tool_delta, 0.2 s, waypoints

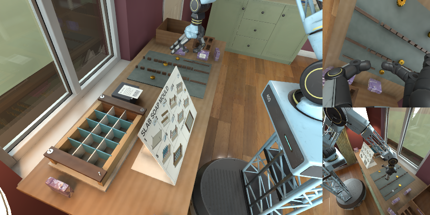R 222 574 1066, -1 100 0, -99 -1 -12, 25, tips 0 -26 158, 30 125 157, 0 23 160, -30 122 160. Base. Camera 726, 4 72 70, 100 -6 0

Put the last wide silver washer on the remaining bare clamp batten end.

R424443531501499530501t500500500i500499500m500501500r500503497 B500500500
